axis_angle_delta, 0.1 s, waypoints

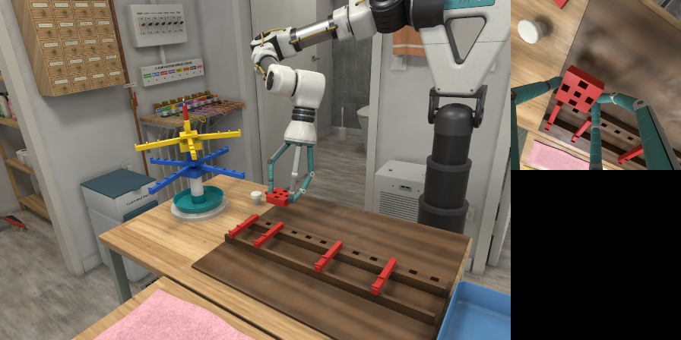R 451 -289 917, 33 0 -94, 0 100 0, 34, tips 0 -63 199, 4 2 200, -3 2 199. Base. Camera 1140 169 1339, -71 -59 -38, -61 79 -7

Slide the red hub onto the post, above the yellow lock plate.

position: 0.9 -3.1 9.6; rotation: 0.90 0.12 0.41 0.3; gripper: 5.9; thumb: 0.0 3.0 -0.2; index: -3.6 -2.0 -2.1; middle: 3.5 -2.0 -2.0
base: 0.0 0.1 0.0
